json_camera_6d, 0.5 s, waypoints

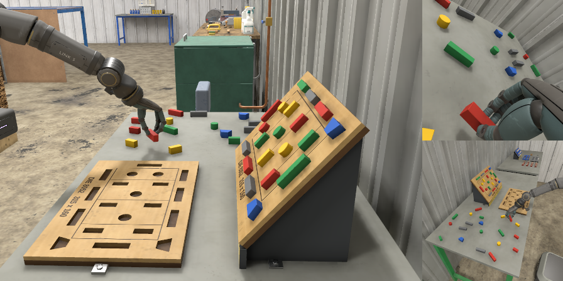R -177 -28 1180, 2 94 35, 87 -18 46, 11, tips 13 29 104, 18 52 105, 3 53 105. Base. Camera 433, -1 -94 -34
{"arm": {"position": [-0.177, -0.028, 1.180], "rotation": [-0.493, -0.294, 0.818, 0.870, -0.183, 0.458], "gripper": 0.011, "thumb": [0.013, 0.029, 0.104], "index": [0.018, 0.052, 0.105], "middle": [0.003, 0.053, 0.105]}, "base": [0.000, 0.000, 0.000]}

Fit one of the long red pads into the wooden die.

{"arm": {"position": [-0.209, -0.008, 1.060], "rotation": [-0.300, -0.327, 0.896, 0.954, -0.115, 0.278], "gripper": 0.000, "thumb": [0.015, 0.043, 0.098], "index": [0.017, 0.042, 0.101], "middle": [0.003, 0.047, 0.103]}, "base": [0.000, 0.000, 0.000]}
